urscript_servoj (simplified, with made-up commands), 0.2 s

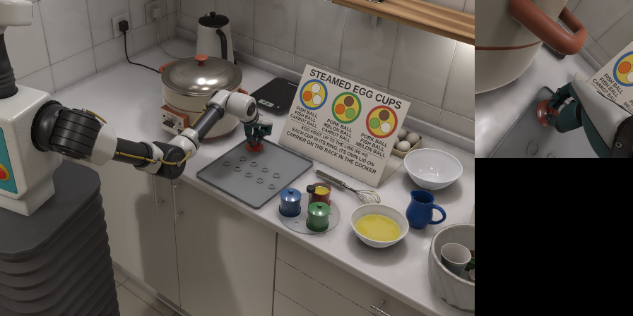R joints 44 14 60 10 -67 1, 652 -370 34, 0 0 -100, 99 -14 0, 12, tips 15 34 123, 23 60 125, 6 61 125, -10 40 65, -21 39 59. Torso joints 407. Base. Camera -952 -1046 1236, 73 34 -59, 42 -91 0
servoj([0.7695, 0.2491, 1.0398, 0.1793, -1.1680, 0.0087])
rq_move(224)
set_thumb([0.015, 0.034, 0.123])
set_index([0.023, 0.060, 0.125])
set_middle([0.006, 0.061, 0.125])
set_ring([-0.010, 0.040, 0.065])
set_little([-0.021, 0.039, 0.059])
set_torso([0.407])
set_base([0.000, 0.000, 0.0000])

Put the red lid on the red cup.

rq_move(255)
set_thumb([0.016, 0.045, 0.120])
set_index([0.023, 0.055, 0.123])
set_middle([0.006, 0.056, 0.123])
set_ring([-0.010, 0.040, 0.063])
set_little([-0.021, 0.039, 0.057])
set_base([0.000, 0.000, -0.0001])
